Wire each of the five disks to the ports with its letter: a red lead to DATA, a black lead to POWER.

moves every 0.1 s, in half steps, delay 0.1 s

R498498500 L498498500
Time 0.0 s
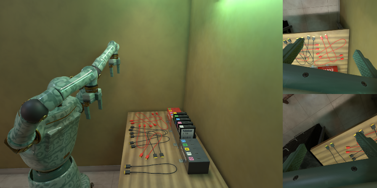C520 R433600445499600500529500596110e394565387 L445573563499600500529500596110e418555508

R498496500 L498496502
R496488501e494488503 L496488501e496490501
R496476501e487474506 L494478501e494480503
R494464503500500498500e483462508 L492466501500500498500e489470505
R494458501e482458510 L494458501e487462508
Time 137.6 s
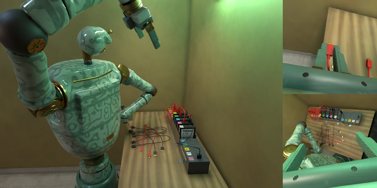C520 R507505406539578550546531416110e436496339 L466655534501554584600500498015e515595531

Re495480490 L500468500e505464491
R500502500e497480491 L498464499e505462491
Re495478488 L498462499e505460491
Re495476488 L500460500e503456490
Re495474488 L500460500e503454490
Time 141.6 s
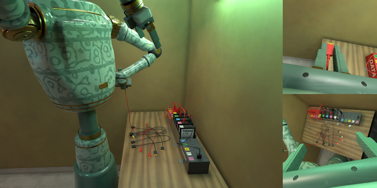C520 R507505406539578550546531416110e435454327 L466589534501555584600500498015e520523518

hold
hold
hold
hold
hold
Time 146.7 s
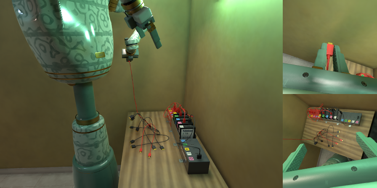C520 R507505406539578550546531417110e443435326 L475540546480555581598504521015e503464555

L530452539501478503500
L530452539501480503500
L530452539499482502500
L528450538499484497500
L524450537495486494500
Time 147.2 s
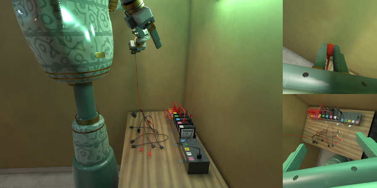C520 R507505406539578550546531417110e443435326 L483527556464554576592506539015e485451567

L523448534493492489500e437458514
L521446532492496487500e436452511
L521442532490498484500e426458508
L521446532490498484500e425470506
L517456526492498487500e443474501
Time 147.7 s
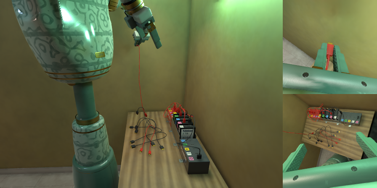C520 R507505406539578550546531417110e443435326 L489513565464563569589501545015e466440571

L511468518495498490500
R500500500 L508482509
L503494503
hold
hold
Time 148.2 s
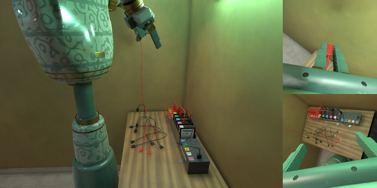C520 R507505406539578550546531416110e443435326 L492506569468569565589496546015e457436571

hold
hold
hold
hold
hold
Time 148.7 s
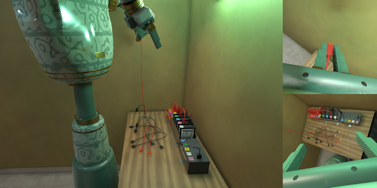C520 R507505406539578550546531416110e443435327 L492506569468569566589496546015e457436571

hold
hold
hold
hold
hold
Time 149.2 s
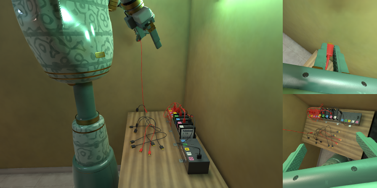C520 R507505406539578550546531416110e443435327 L492506569468569566589496546015e457436571

hold
hold
hold
hold
L507486498494496498500
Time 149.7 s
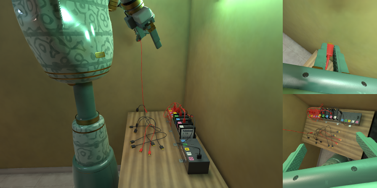C520 R507505406539578550546531416110e443435326 L492506569468569566589496546015e457436571

L514470496488492498500
L521454494484488499500
L525446495482486498500
L527442494480484498500e501460490
L528442492480484498500e507452485
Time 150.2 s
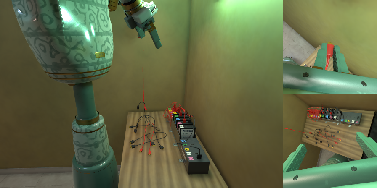C520 R507505406539578550546531416110e443435327 L497498568465576555585501553015e456432571

L525450493484488499500e508460488
L518464497488492498500e506470489
L509482499
L501494498498498499500
L498498499
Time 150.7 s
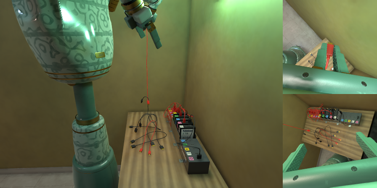C520 R507505406539578550546531416110e443435327 L502487567461582541579507561015e457423568

hold
hold
hold
hold
hold
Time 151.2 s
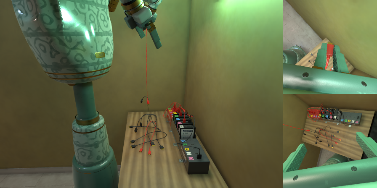C520 R507505406539578550546531416110e443435326 L502487567461582541579507561015e457423568

hold
hold
hold
hold
hold
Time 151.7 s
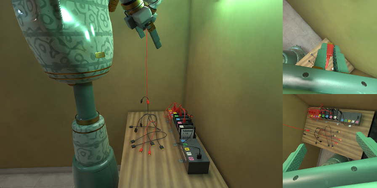C520 R507505406539578550546531416110e443435326 L502487567461582541579507561015e457423568

hold
hold
hold
hold
hold
hold
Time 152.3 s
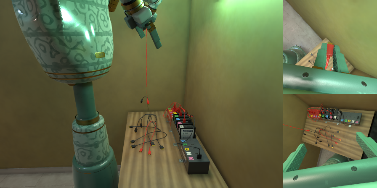C520 R507505406539578550546531416110e443435326 L502487567461582541579507561015e458423568

L500512515501506498500
L501526530500512494500
L502538547500518492500
L502548559501524490500
L503552564502526488500e450582514
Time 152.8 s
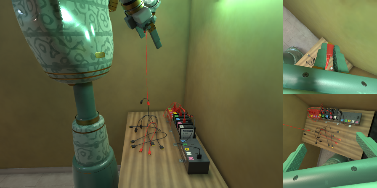C520 R507505406539578550546531417110e443435326 L503493574468584545585504553015e453429570

L504552560502526488500e447586508
L504542547502522492500e457572503
L502530534502516494500
L503516518501508496500
hold
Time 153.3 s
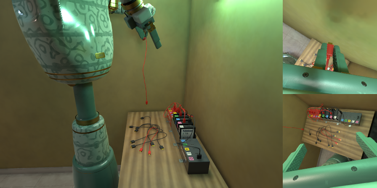C520 R507505406539578550546531416110e443435326 L503504587483585550593497536015e442448572

hold
hold
hold
L498498499
hold
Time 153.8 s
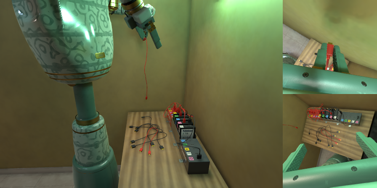C520 R507505406539578550546531416110e443435326 L504505587484585550593497536015e442449572

L498498499
hold
hold
hold
hold
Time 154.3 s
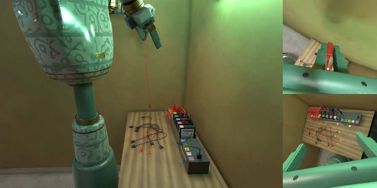C520 R507505406539578550546531416110e443435326 L504504587484585550593497536015e442449572

hold
L498502499e500488500
Re500502500 L498506499e503478499
R500498500 L500508500e503474499
L500510500e505482497
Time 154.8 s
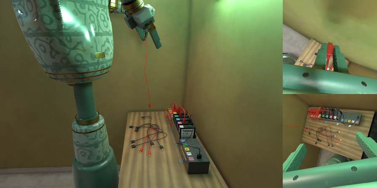C520 R507505406539578550546531417110e443435327 L503505587484585550593497536015e442446571

L500512500e505484497
Re496506499 L500516500e505490497
Re496508499 L500518500e505494497
R498498499e494510500 L500520500e503498497
Re494510500 L498522499e504500495
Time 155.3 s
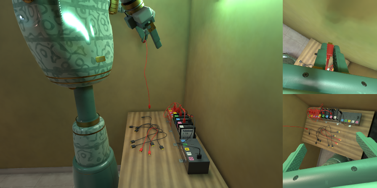C520 R507505406539578550546531416110e442437326 L504509587484585550593497536015e444443571

Re494512500 L498524499e506502495
Re494514500 L500526500e506502495
Re494516500 L500528500e508506496
Re494518500 L500530500e506510495
R499498502e494518500 L500532500e506512495
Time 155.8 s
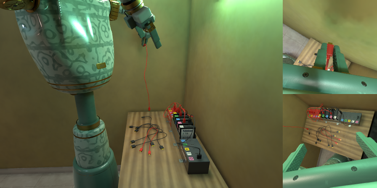C520 R507505406539578550546531416110e440440326 L504517587484585550593497536015e445444570

Re492520500 L498534499e506516494
Re491522501 L498536499e506516494
Re491522501 L498538499e506518494
Re491524501 L500538500e508520494
Re491526501 L500540500e508522494
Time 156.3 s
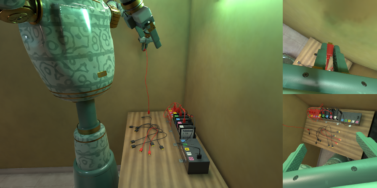C520 R507505406539578550545531416110e438446326 L503527587484585550593497536015e447448568

R498498499e491528501 L500542500e508526494
Re491526501 L500544500e506526494
Re493526502 L498544499e508526494
Re495526503 L498544499e510524495
Re495524503 L500546500e513524493
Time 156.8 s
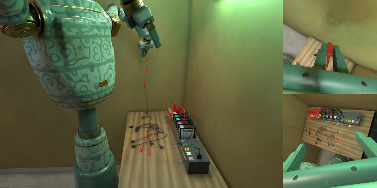C520 R507505406539578550545531416110e436452327 L504537587484585550593497536015e450454567

Re494524505 L500548500e513526493
R499500502e494526505 L500546500e511528493
Re494528505 L500544500e509530492
Re496530505 L498542499e507530492
Re496530505 L498542499e507530492
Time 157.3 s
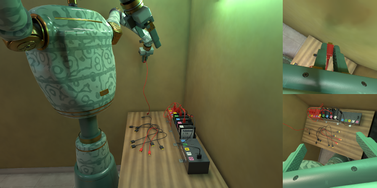C520 R507505406539578550546531416110e434459328 L504551587484585550593497536015e453462565

Re496528505 L500542500e507530492
R498500499e496528505 L500544500e509532492
Re496528505 L500544500e509532492
Re498528506 L498544499e509532492
Re498528506 L498542499e509530490
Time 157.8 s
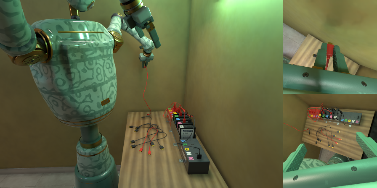C520 R507505406539578550546531416110e433467329 L504562587484585550593497536015e455470563

Re500528506 L500542500e509530490
Re500528506 L500542500e509530490
Re500526506 L500542500e509530490
R497500501e500526508 L500540500e509530490
Re500528508 L500540500e510530488
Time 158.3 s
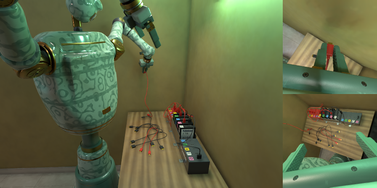C520 R507505406539578550546531416110e433474331 L504573587484585550593497536015e458478561

Re501528509 L498542499e510532488
Re501528509 L498542499e510530488
Re503528509 L500540500e510530488
Re503528509 L500538500e511530487
Re503528509 L500538500e511528487
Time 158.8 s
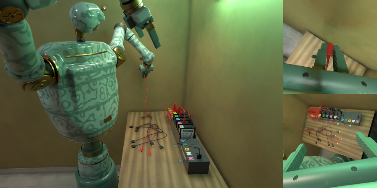C520 R507505406539578550546531416110e433481333 L504585587484585550593497536015e461486558

Re503526509 L500536500e509528486
R497500501e503526509 L500534500e509526486
Re503522509 L498532499e511524487
Re504520508 L498530499e512520489
Re504518508 L500528500e512518489
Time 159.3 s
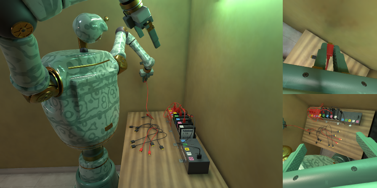C520 R507505406539578550545531416110e434488335 L504593587484585550593497536015e463493554

R500502500e504518508 L500526500e512518489
R500502500e502516507 L500524500e512516489
Re503514505 L500522500e512512489
Re503512505 L498520499e511510491
Re503512505 L498516499e511510491
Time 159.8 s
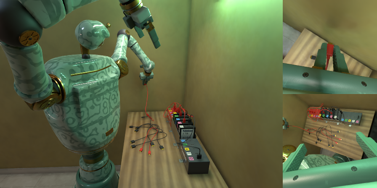C520 R507505406539578550546531416110e434492337 L504600587484585550593497536015e467498551

L498514499e511508491
R500502500 L500512500e511506491
L500510500e513502492
L500508500e513500492
Le511498493
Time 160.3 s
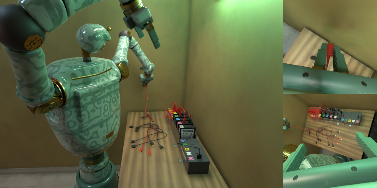C520 R507505406539578549546531416110e435495338 L504604587484585550593497536015e470499549

hold
hold
L510508482498498506500
L525516460497496516500
L543524438496496526500
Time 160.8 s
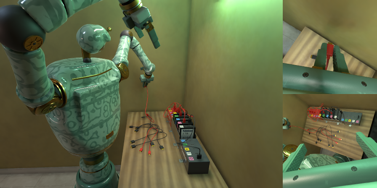C520 R507505406539578549546530416110e435495338 L505605585481585549593500536015e472499548

L553530424496494532500
L554534416495494536500
L554532414493494536500
L556530415489494534500
L559530420487494529500
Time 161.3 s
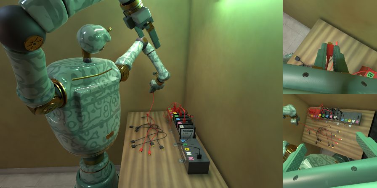C520 R507505406539578549546530416110e435495338 L518613564454577544587529541015e499510547

L562522444478496518500
L565512468467498504500
L563504486463500492500
L556500495464502489500
L555498498464502487500
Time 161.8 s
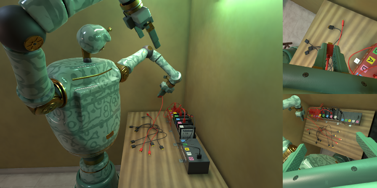C520 R507505406539578549546531416110e435495338 L533617553445579526582546534015e509526549

L555498498464502487500
L553498498464502489500
L551498497464502489500
L553498498464502489500
L554498496464502487500
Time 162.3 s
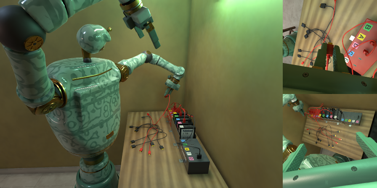C520 R507505406539578550546531416110e435495338 L548617553455589495588545516015e507536553

L548504494467502483500
Re502500501 L543510488471502480500e498562506
L535518484474500475500e479584514
L526524483480498471500e461604517
L526528483481496467500
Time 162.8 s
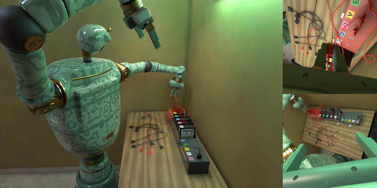C520 R507505406539578550546531416110e435495338 L559619550470591471595532504015e506554556

L527528479482498465500
L524532478482498465500
L524538478483498467500
L522562482484498476500
L521586486486500483500
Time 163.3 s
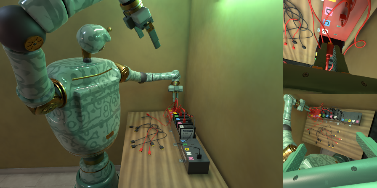C520 R507505406539578550546531416110e435495338 L566628545498590456600504503015e496577556

L518584489490500491500
L515564492495502496500
L508534496
L502512501
L499500502
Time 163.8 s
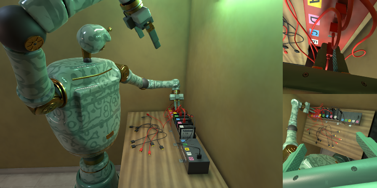C520 R507505406539578549546531416110e435495338 L569645543502587450600499502015e500587549

hold
hold
L499508497
L497520495
L499522496
L499516497
